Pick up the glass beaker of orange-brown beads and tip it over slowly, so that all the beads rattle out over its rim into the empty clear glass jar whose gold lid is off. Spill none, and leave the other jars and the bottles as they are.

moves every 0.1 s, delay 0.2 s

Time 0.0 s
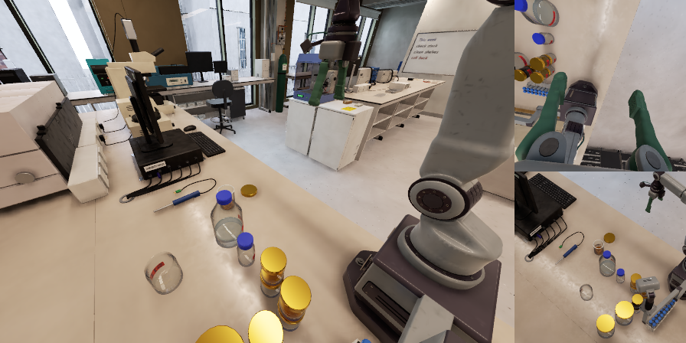C534 R550531372499600500579500562100

hold
R495504501502499500500
R488511502505498500500
R479521504510497500500
R469530507514495500500
R463536508517493500500
R461538508518491500500
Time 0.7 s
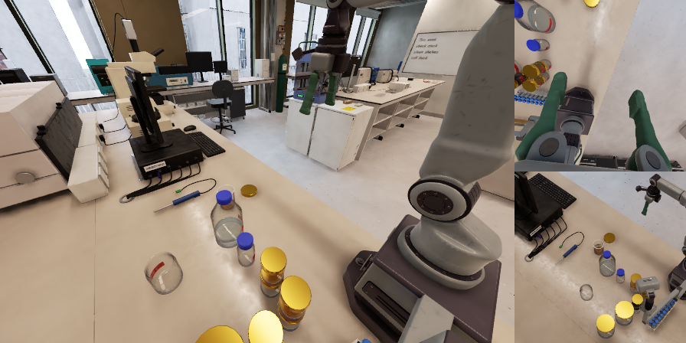C534 R543538373499599511577494564100

R461539508517490502500
R461540509516490504500
R462541509514488506500
R462541508511486508500
R463541506507485511500
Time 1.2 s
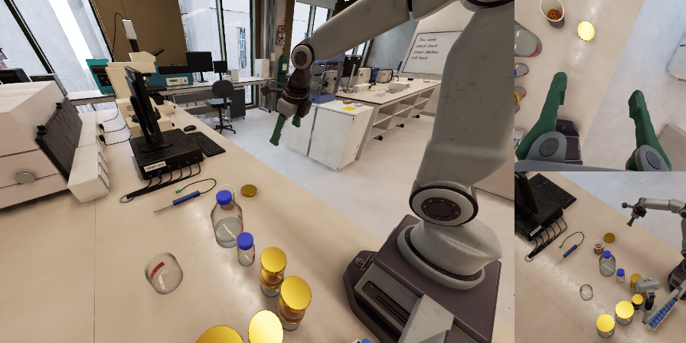C534 R522559378492591540566475571100

R465542505503485513500
R469541504501486514500
R471539504500487515500
R473539504499487515500
R475539505500487515500
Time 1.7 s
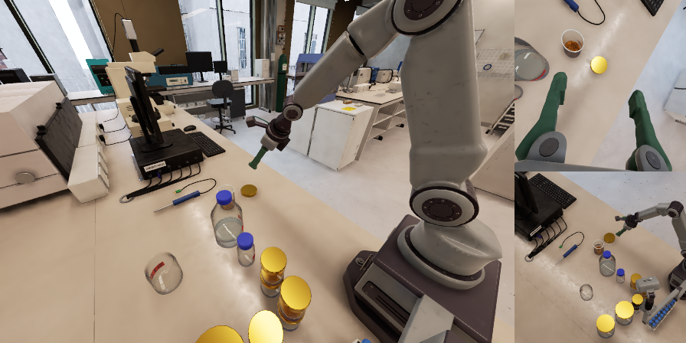C534 R504581381463583542550480584100

R477538506500487515500
R478538505500487514500
R481536504499486513500
R485533504498485511500
R489528503497485508500
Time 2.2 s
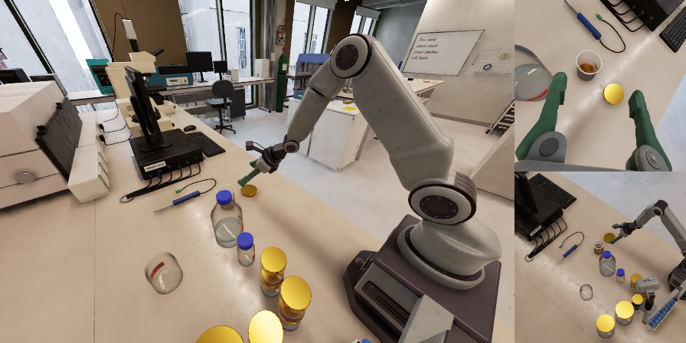C534 R490601383434570528532492595100

R493522502497487505500
R496515501498491503500
R498509500498495502500
R499505500499498502500
R500502501500499501500
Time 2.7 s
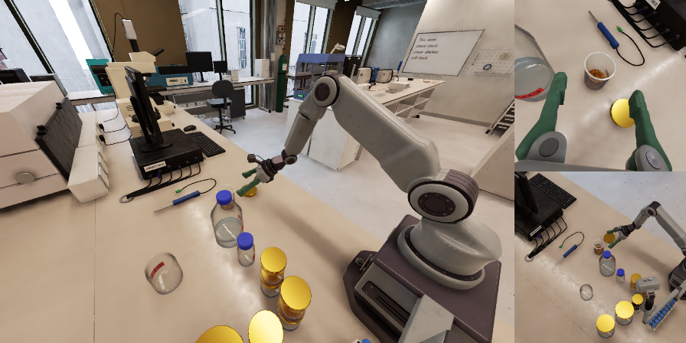C534 R485613383422562508510499599100

hold
hold
R499500500
R494505500
R488512501
R481519502
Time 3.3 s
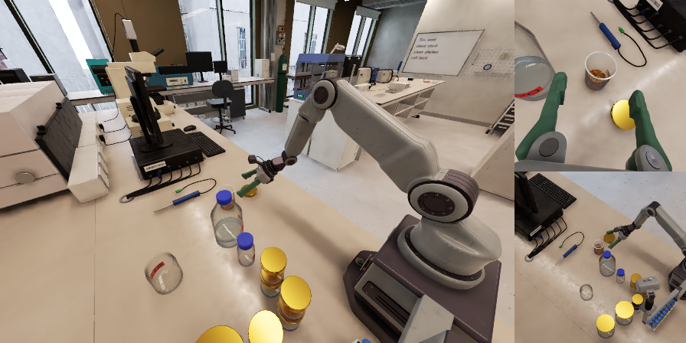C534 R485614384421562507509500600100

R477524502
R475527502
R475527502
R478523502
R482519502
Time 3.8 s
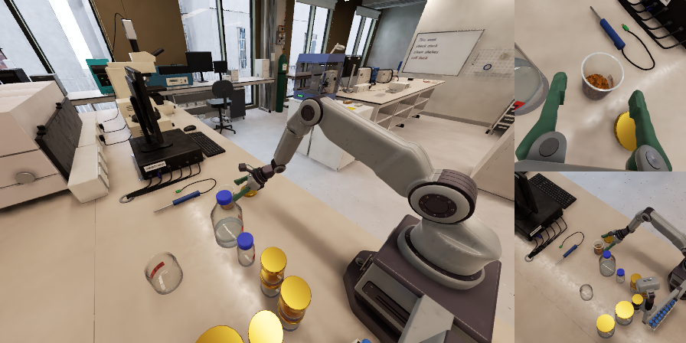C534 R475624384422562506508500600100

R488514502
R493509501500500500460
R496504501500500500460
R498501500501501500460
R500500500500501500472
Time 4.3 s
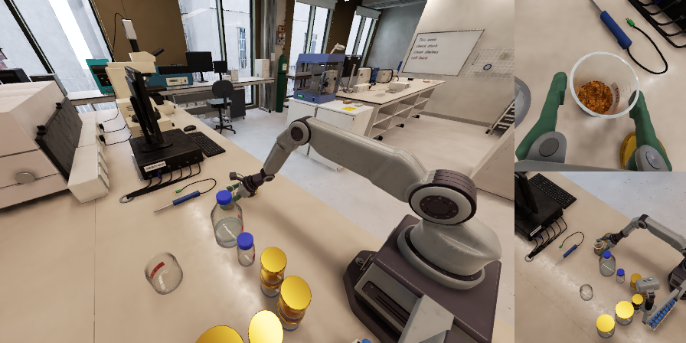C534 R466634385421562506508500600098

R500501500500500500500
hold
hold
hold
hold
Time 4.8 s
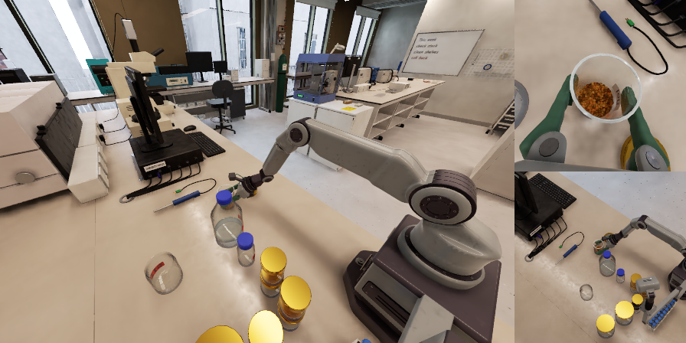C534 R466634385421561507509500600069

R500494500500501500500
R499486501499502500500
R497472501499504501500
R497461501499506502500
R497452501499508502500
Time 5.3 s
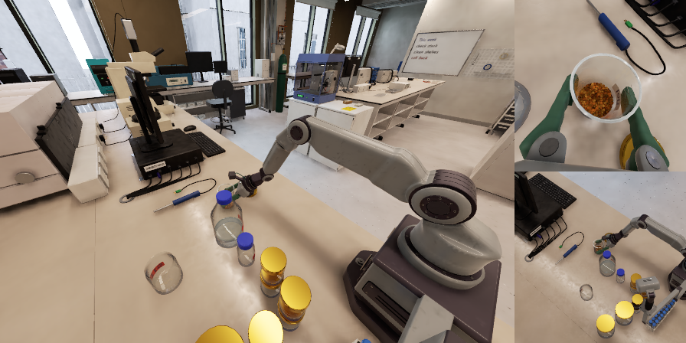C534 R466631385421561508510501599069

R496448500499508503500
R494447497499508504500
R493448494499507504500
R492449489498507504500
R492450485498506505500
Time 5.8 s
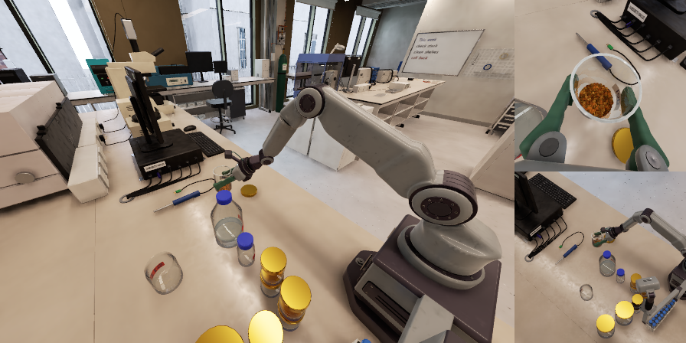C534 R464606385420558518524503597069

R490452479497506506500
R488456473495505507500
R485463466493504506500
R484470461492503506500
R482479456490502506500
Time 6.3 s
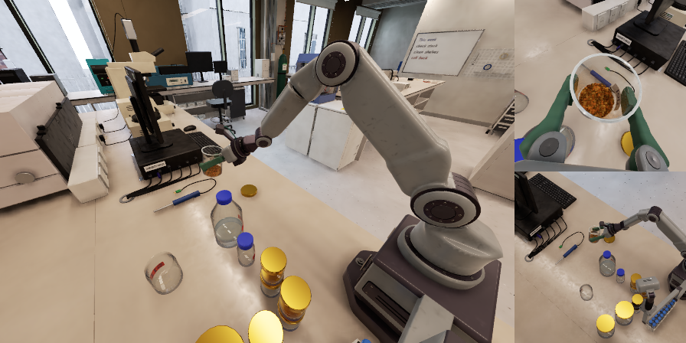C534 R459580375418551524535512593069

R482487453489502505500
R482495451488501504500
R482502450486501503500
R482508450486501503500
R483513451486501502500
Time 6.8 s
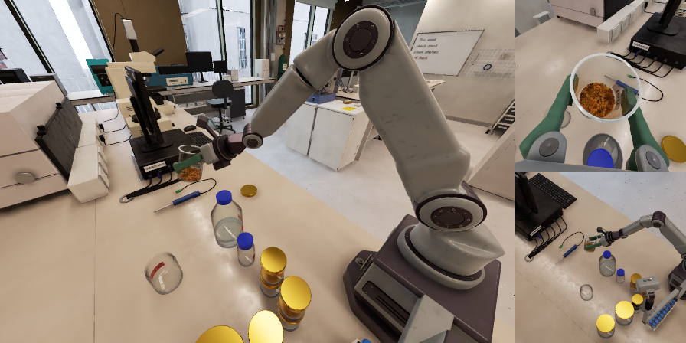C534 R450570351414548519537533587069

R485518452486501500500
R485520453486501500500
R486524454486502499500
R487526455486502498500
R487527456486503498500
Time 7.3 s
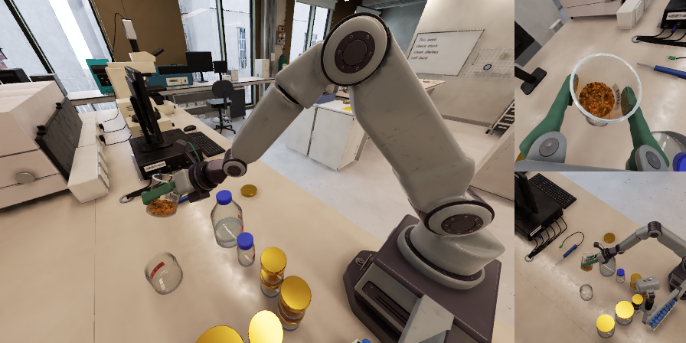C534 R442578324413549508538555574069

R487529458487503498500
R487531460487504497500
R488532463487504496500
R490530469489504496500
R493526476491503496500
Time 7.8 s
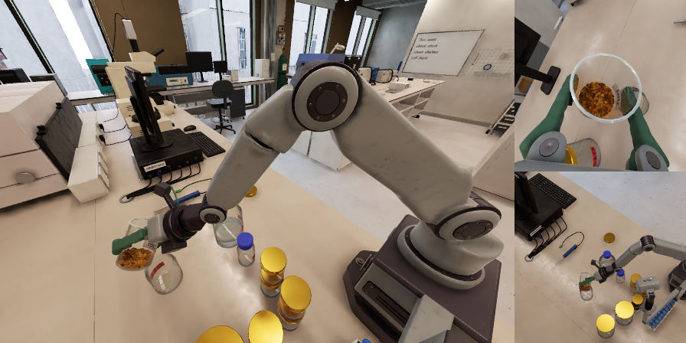C534 R434593301416554500545570555069

R496519485494502497500
R497511491497501498500
R499505496
R500501499
hold
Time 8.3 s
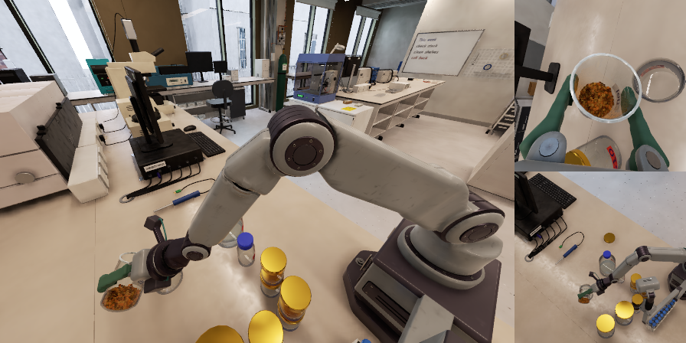C534 R431606289419559496552574543069

hold
hold
hold
hold
hold
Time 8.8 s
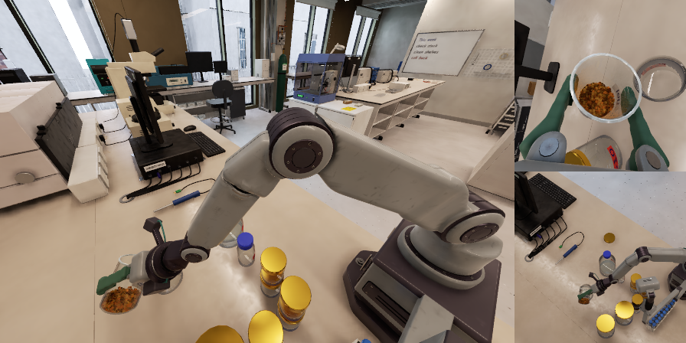C534 R431606289420559496553574543069

hold
hold
hold
hold
hold
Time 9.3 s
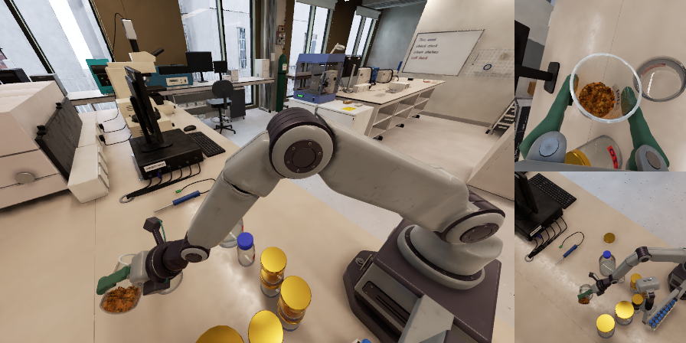C534 R431606289420559496552574543069

hold
hold
hold
hold
hold
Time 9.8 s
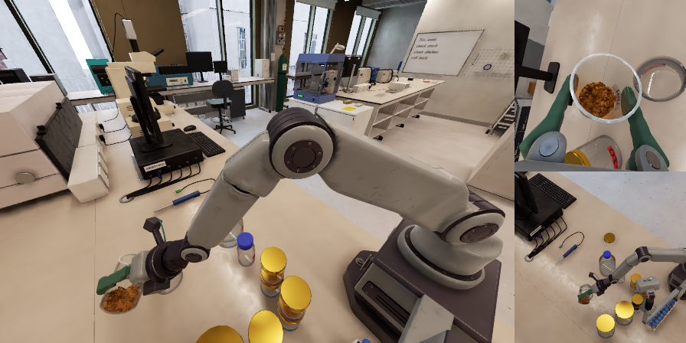C534 R431606289420559496552574543069

hold
R499500501498502500500
R499500502495504500500
R498500504492506500500
R496500505489509501500
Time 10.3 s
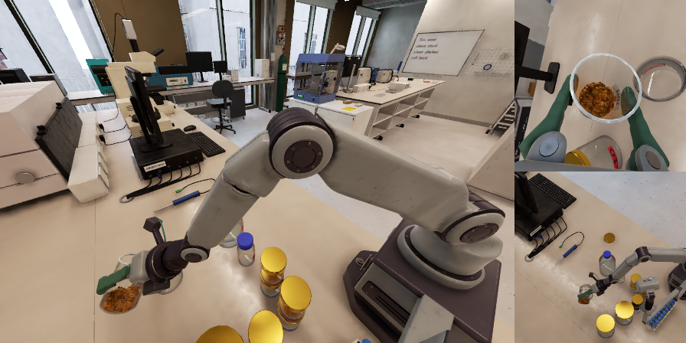C534 R431606289420559497553574541069

R493500506488510502500
R492501506487510503500
R492501505487510504500
R492501505487510505500
R493501505486509506500
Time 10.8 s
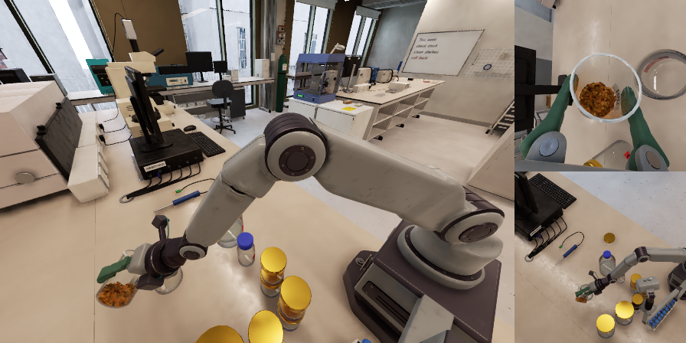C534 R428606292418557497556581517069

R493501504486508506500
R495501504487508506500
R497501505487508506500
R499501505488507505500
R500500504489507504500
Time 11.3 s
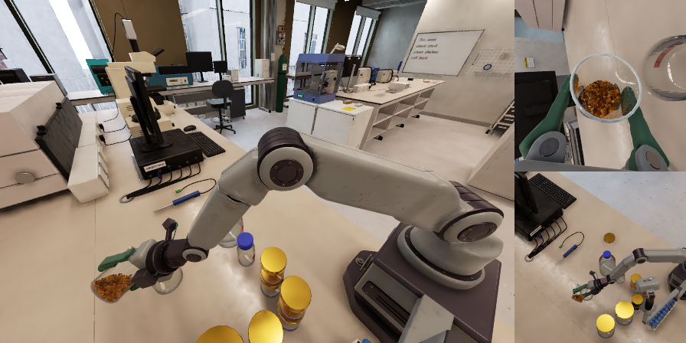C534 R424607294412548498547587487069

R500500504490506504500
R500500504491505504500
R500500504492504503500
R500500503492504503500
R501500503493504503500
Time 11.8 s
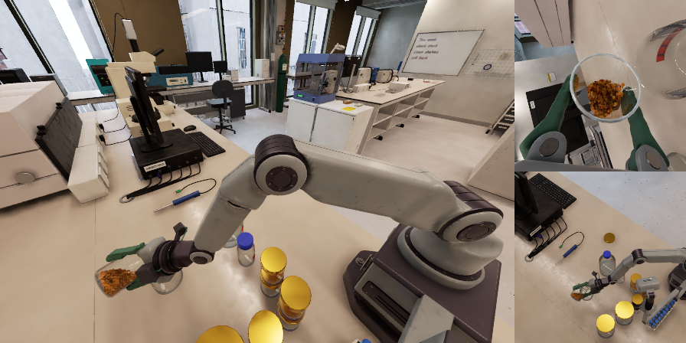C534 R424608297408540500537585464069

R501500503493503503500
R500499502494503503500
R500500502494502502500
R501499502495502502500
R501499502495502502500
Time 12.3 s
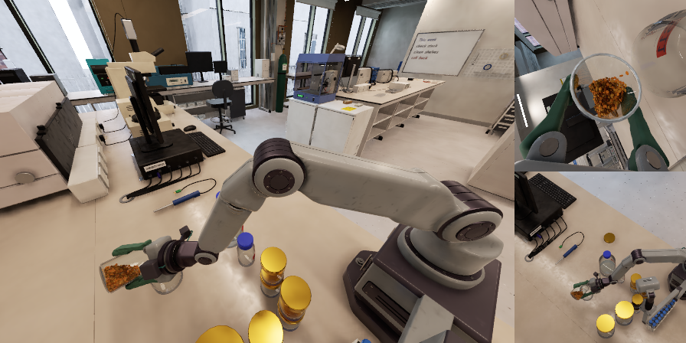C534 R424608298406535501530581450069

R501499502495502502500
R500499502495502502500
R500498502495502502500
R500498502496502502500
R501498502496502502500
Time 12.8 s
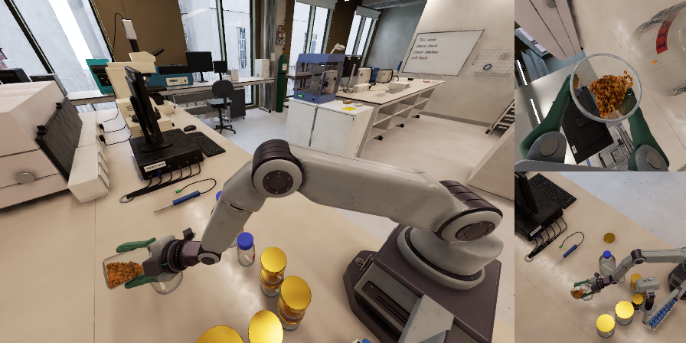C534 R424607300405532501525577442069

R501498502495502502500
R501498502495502502500
R501499501495502502500
R501499501495502502500
R501498502495502502500
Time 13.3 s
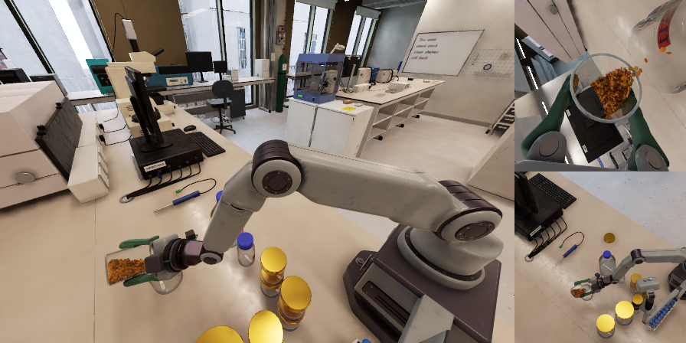C534 R424606301404529502520572434069

R501499502495502502500
R501499502495501502500
R501499502495501502500
R501499502495502502500
R501499501496502502500
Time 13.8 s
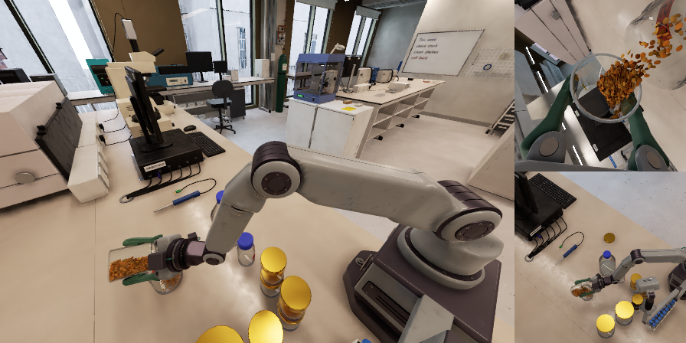C534 R425606302403525502515566426069

R501499501496501502500
R501499502495501502500
R500499502495502502500
R500499501496501501500
R500499501497501501500
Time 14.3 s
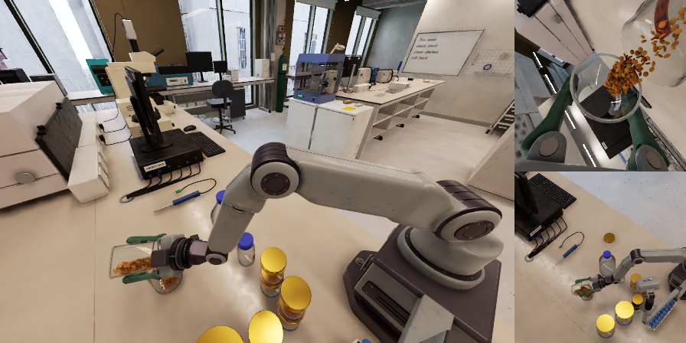C534 R425605302403522503511560421069

hold
hold
hold
hold
hold
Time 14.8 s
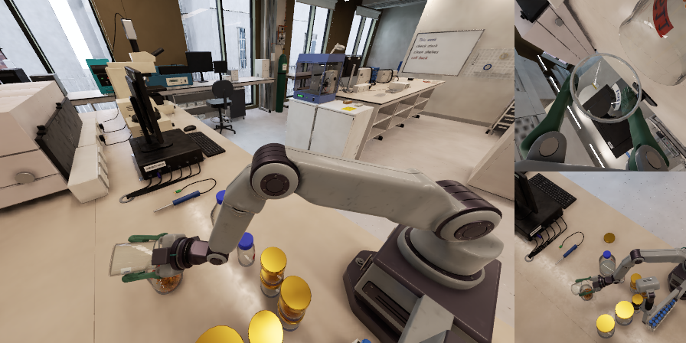C534 R425605303402521504509557418069

hold
hold
hold
R501492503504499499500
R501483506508498497500
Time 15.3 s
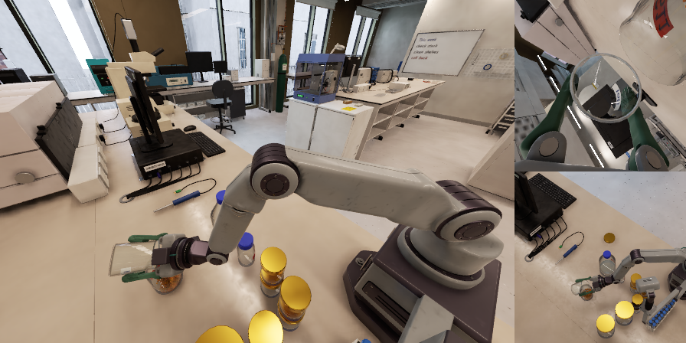C534 R425605303402521504509557418069

R503475510512496495500
R504469514515495495500
R506467517517494495500
R508468519518494495500
R510470520518494495500
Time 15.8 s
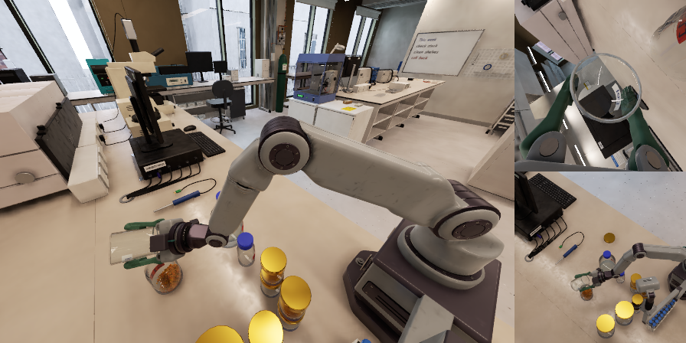C534 R427595307403526503517569430069

R512472523518494495500
R513474525518495496500
R514477527518495497500
R515480529517495497500
R516482532517495497500
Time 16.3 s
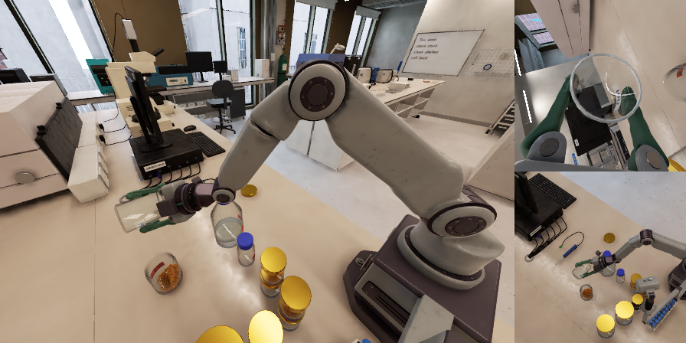C534 R433579319406533502530586459069

R516484533518495497500
R517487534518495496500
R518490534518495496500
R518492535518495497500
R518494535518495497500
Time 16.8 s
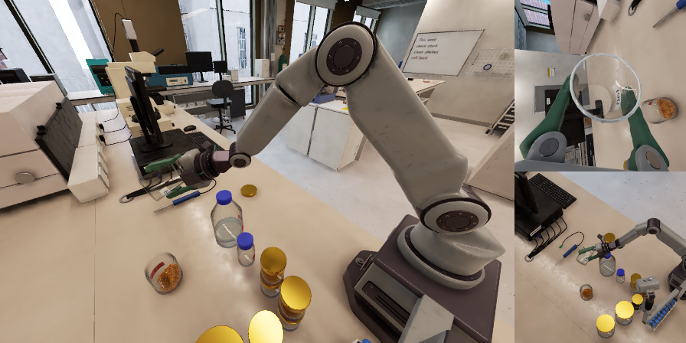C534 R441570336408538505537592493069

R519497535518495496500
R519500534518495496500
R518503533517494496500
R517507532517494496500
R517510531517493495500
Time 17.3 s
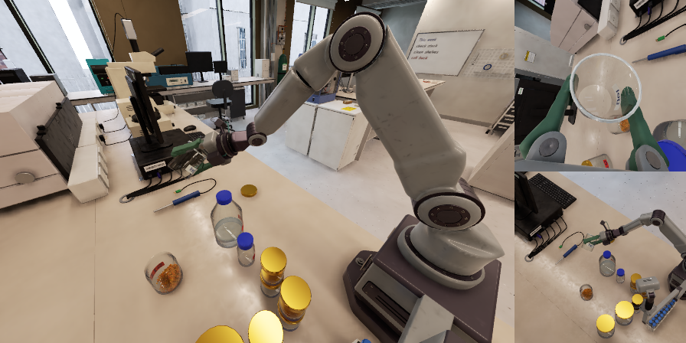C534 R451568355409541510542586528069

R516513530517493495500
R514517528517492495500
R513522525516492495500
R512526523516491494500
R510530520515491494500
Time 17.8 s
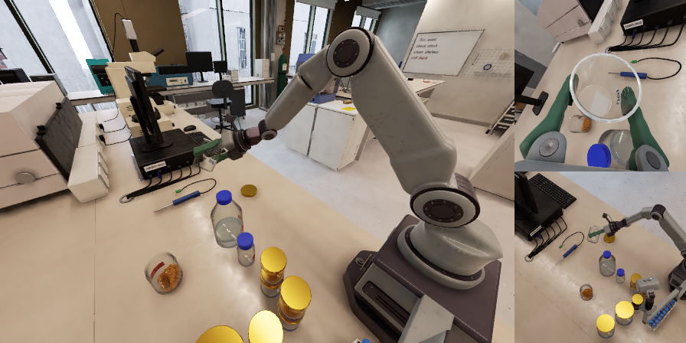C534 R460575373412546511542566562069

R508533517515490494500
R506537514515490494500
R505541511515489494500
R504544508514489494500
R503546506514489494500
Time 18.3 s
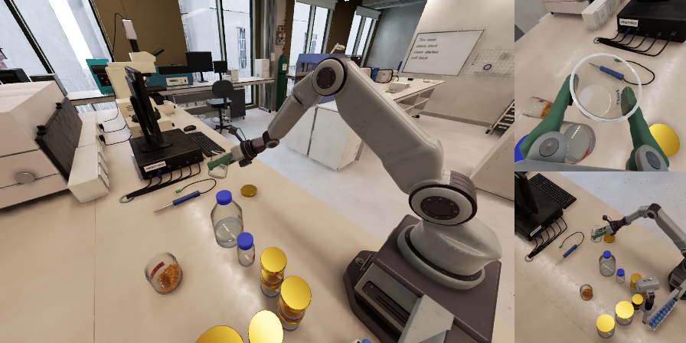C534 R464591382415551510536543583069

R502548504514489495500
R501548502514489495500
R501543501512491495500
R502537500511492495500
R502531500509493496500
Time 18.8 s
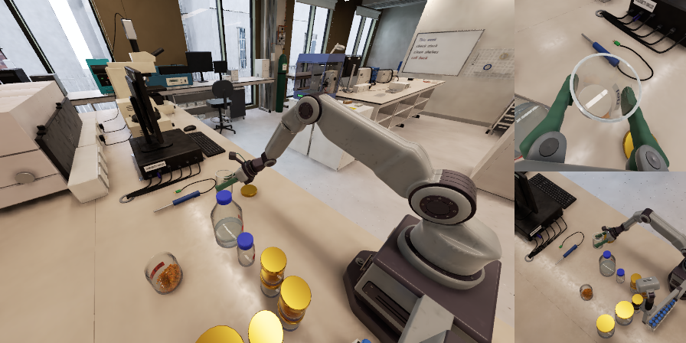C534 R465618385419558507518514597069

R501524500507495497500
R500517500504497498500
R500512500
R500508500
R500505500
